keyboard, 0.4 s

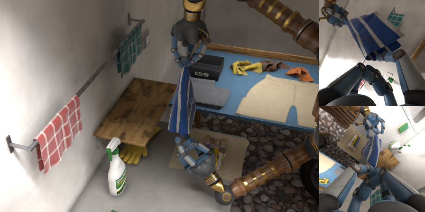R 90 735 1274, -8 100 2, -94 -8 32, 0, tips 0 -3 174, -25 0 111, 8 13 180, 18 0 144. L 73 1015 1175, -59 -66 46, 31 34 89, 45, tips 0 30 175, -27 0 110, 0 -35 179, 12 0 139. Base. Camera 2206, -1 59 81, 100 1 0

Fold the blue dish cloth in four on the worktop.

L> a2 r22 w12 x1
